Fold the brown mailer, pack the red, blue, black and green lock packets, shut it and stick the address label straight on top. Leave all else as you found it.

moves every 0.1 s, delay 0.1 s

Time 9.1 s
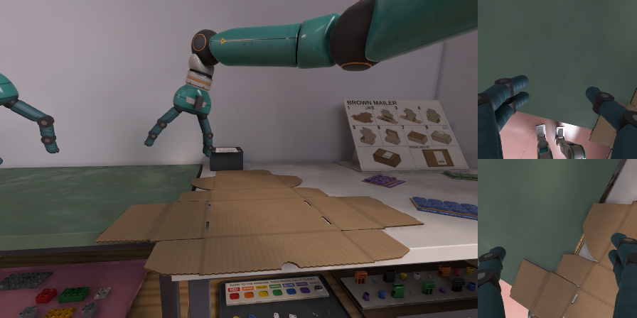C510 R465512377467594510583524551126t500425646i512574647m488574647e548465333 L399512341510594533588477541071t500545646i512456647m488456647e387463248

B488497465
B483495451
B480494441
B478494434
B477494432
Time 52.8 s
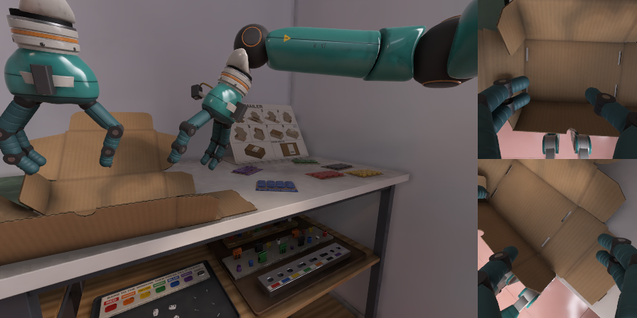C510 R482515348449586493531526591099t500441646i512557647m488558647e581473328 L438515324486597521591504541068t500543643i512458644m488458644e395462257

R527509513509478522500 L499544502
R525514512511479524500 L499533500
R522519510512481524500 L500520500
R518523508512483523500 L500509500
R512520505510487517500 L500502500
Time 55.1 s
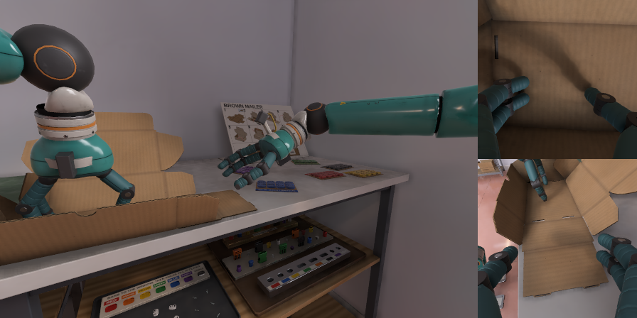C510 R499525355417550477472498596099t500441646i512557647m488558647e599492316 L439537325486596522591504541068t500542643i512458644m488457644e396474258

L499512499
Lt500502501m500503501
hold
R500500501
Lm500504502
Rt500496499i500505499m500504499 Lt500503501
Rt500483496i500518497m500518497
Rt500467488i500529491m500528491 Lm500504502
Rt500466484i500536484m500536484 Lm500504502
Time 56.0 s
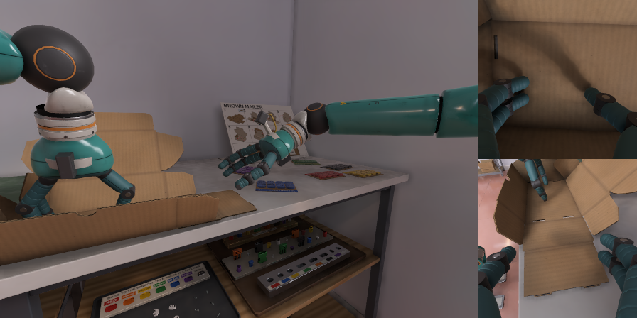C510 R499525355417550477472498596111t500436645i512564646m488563646e599492316 L439537325486596523591504541068t500542643i512458644m488457643e396474258

Rt500475485i500527486
Rt500487490i500517489m500518489 Lt500503501m500505502
Rt500493494i500507495
Rt500497497
R499501501
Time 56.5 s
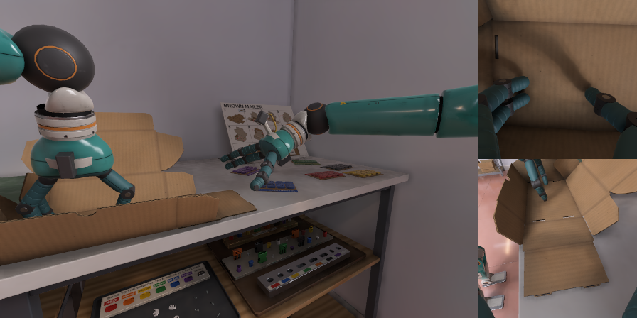C510 R499525355417550477472498596126t500399627i512601629m488600630e599492316 L439537325486596522591504541068t500543643i512458644m488457644e396474258

R492507499m500501499 L500513500
R483516497500501500500 L500514500
R479521496500502500500 Lm500505501
R480520496500502500500
R477519495500503500500
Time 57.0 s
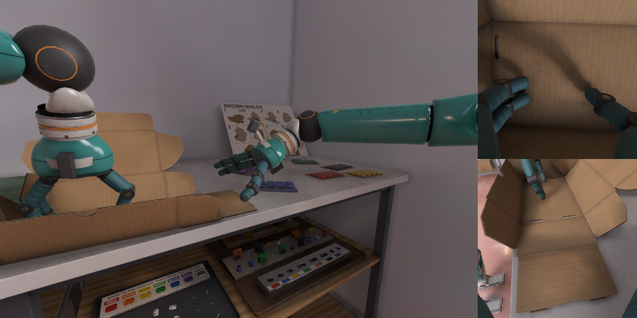C510 R493531354417550478473498596126t500398626i512602629m488601629e596495316 L439537325485596522591504541068t500543643i512458644m488457644e396474258

R470519492500504500500 L499513499
R472514500
R480506513 L500513500m500505501
R486501514500498500500 Lm500505501
R488501505500493500500 Lt500502500
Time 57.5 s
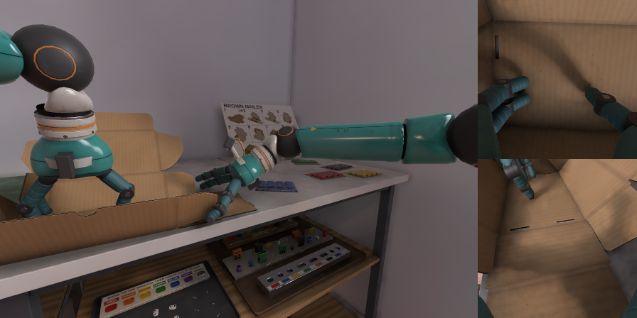C510 R480538354416550481477498597126t500398625i512602629m488601629e587502319 L439537325486596522591504541068t500543643i512458644m488458644e396474258

R489501499500490500500
R489501498500490500500
R486500491500491499500 Lm500506501
R480500479500491499500 L500513499t500502501
R476500477500494500500e486500504
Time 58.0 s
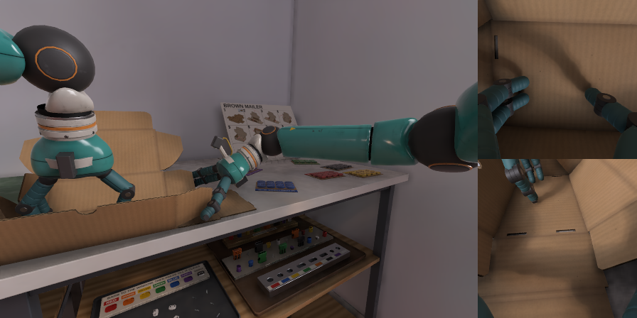C510 R474538353420550468462498592126t500398625i512603628m488601629e576503322 L439537325485596522591504541068t500543642i512458644m488457644e396474258

R474499483i500498501m500498501 Lt500501501
R480497489497502500500i500488507m500489507
R490496493492505501500i500499500m500487508 Lm500507501
R496496494492504501500t500502501i500501499m500500501
R499496495t500505504i500504498m500502499
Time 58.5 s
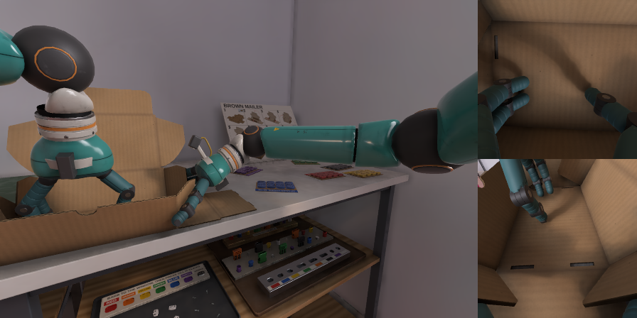C510 R465537345420547464461503592126t500398625i512596633m488592635e572504323 L439537325485596522591504541068t500543642i512458644m488457644e396474258

R501494497t500508507i500498501m500499500
R503493498t500506505i500495503 Lt500500501
R504493499t500503503i500494504
R504494499t500503502i500495503m500498501 Lm500508501
R504497500i500495503m500498501
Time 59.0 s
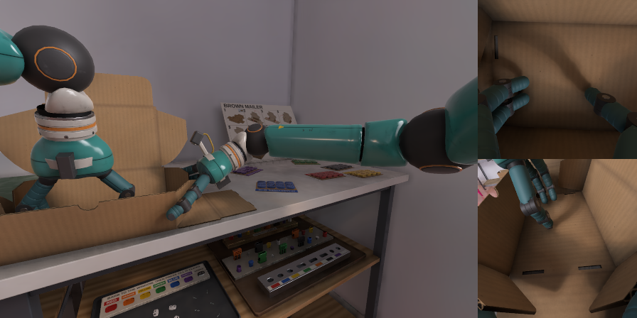C510 R466534343419546464462506592126t500405631i512596633m488591636e574504323 L439537325486596522591504541068t500543643i512458644m488457644e396474258

R503500500t500502502m500498501
R502501500i500496502m500498501
Rt500501501i500496502
Rt500502501i500496502m500498501
Ri500496503m500497502 Lm500509501
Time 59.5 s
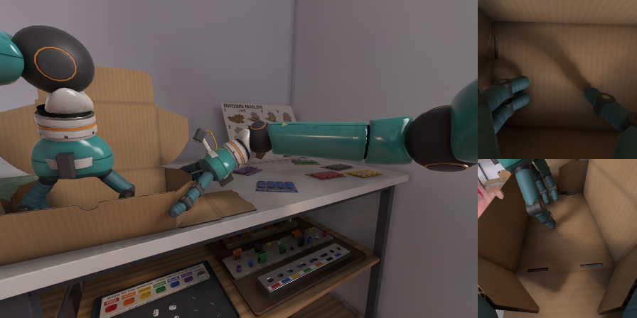C510 R467533342419546464462506592126t500407633i512592635m488589637e576503322 L439537325486596523591504541068t500543643i512458644m488457644e396474258

Rm500497502
Rm500496502 Lt500499500
Ri500497502m500496502
Rm500496502
hold
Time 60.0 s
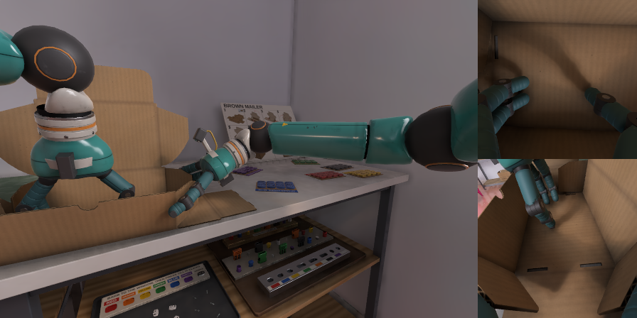C510 R467533342419546464462505592126t500408634i512591636m488587638e576503322 L439537325485596522591504541068t500543642i512458644m488457644e396474258

hold
Ri500498501m500496502 Lm500510502
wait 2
Lm500510501
Rm500495503
Rt500501501i500498501 Lt500498501
hold
Ri500497501m500493503
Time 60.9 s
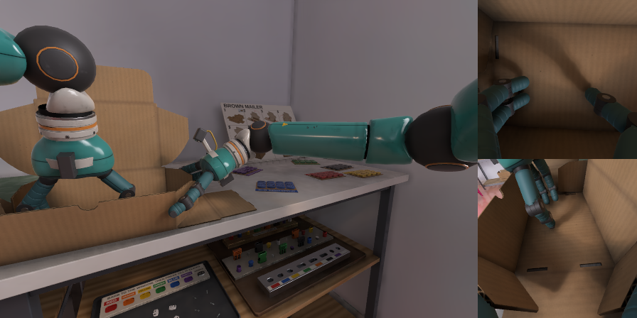C510 R467533342419546464462505592126t500408634i512590636m488587638e576503322 L439537325485596522591505541068t500543642i512458644m488457644e397474258

Rt500502501i500497502m500492504 Lm500510500
Rt500502502i500497502m500491505
Rt500503502i500497502m500490505 Lt500498500
Rt500503502i500496502m500489505 Lm500511500
Rt500504503i500495503m500487506
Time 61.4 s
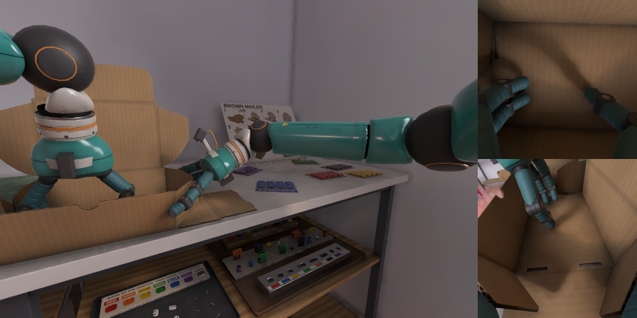C510 R467533343419546464462505592126t500410635i512588637m488585639e576503322 L439537325485596522591504541068t500543643i512458644m488457644e396474258

Rt500504502m500486506
Rt500505503i500496502m500485507
Rt500505503i500496502m500483507
Rt500505503i500491504m500485506
Rt500506503i500490505m500484507
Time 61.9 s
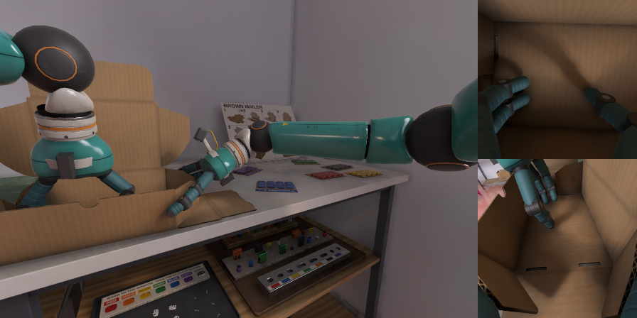C510 R467533343419546464462505592126t500413637i512584639m488582641e576503322 L439537325485596522591504541068t500543643i512458644m488457644e396474258

Rt500506503i500490505m500482507 Lt500497500
Rt500506503i500490505m500481507 Lm500512500
Rt500506503i500489505m500481507
Ri500491504m500484506
Rt500503502i500493504m500488505
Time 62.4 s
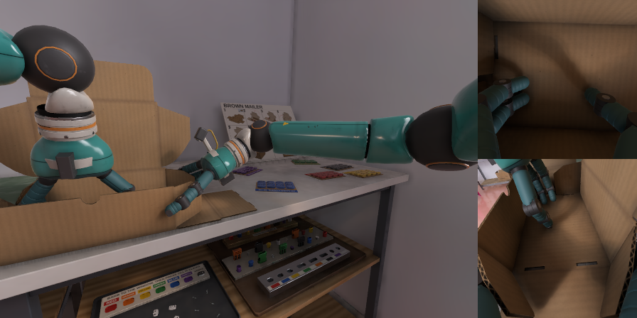C510 R467533343418546465463505593126t500418640i512579642m488579643e576503322 L439537325485596522591504541068t500543642i512458644m488457644e396474258

Rt500499500i500496502m500494503
Rt500498499i500498501m500497501 L499509499t500499503i500498502m500511503
Rt500496498i500499500m500498500 L498501499499500499500t500500504m500511504
Rt500496498i500501499m500499500 L498487499t500500504m500510504
Ri500502499m500500501 L499469499i500500501
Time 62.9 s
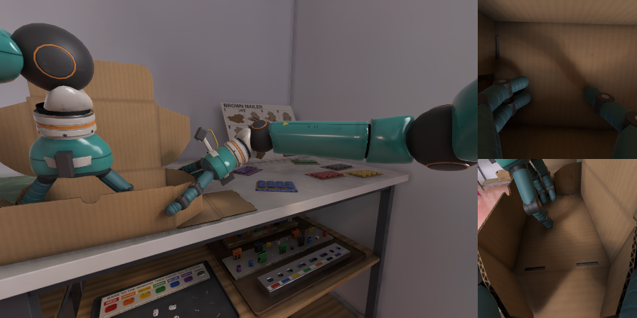C510 R467533343418546465463505593126t500416639i512581642m488581642e576503322 L439536324486597521591505540068t500543645i512456645m488460646e396473258

L500452498500499500500t500495493i500509488m500503488
L501444495t500491487i500512485m500502483
Rm500501499 L492443491t500491484i500511487m500501485
Ri500501500m500500499 L478450484t500493489i500510494m500504493
Rm500501499 L465459478499499501500t500495495i500503498m500501498
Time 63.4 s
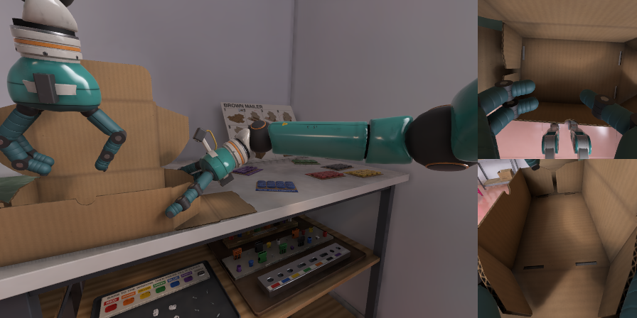C510 R467533342419546464462506592126t500413638i512583641m488582642e576503322 L437511322486597521591504541048t500534635i512468633m488470633e394460256

L456467475t500497498i500504499m500504499
L450477477499500501500t500497501i500501500m500501500
L445488480t500502504i500505498m500505498
L442496482499500499500t500500501i500502500m500502500
L441501484499501497500t500497499
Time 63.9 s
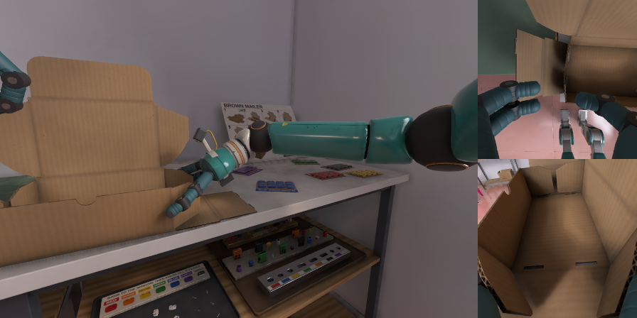C510 R467533342419546464462506592126t500413638i512584641m488582641e576503322 L412495310485597520591506542038t500529631i512474630m488474631e381453238

L447511487504503491500e480506454
L460526491511506482500
L469535495515508476500
L474537497517509473500
L477536498517508474500
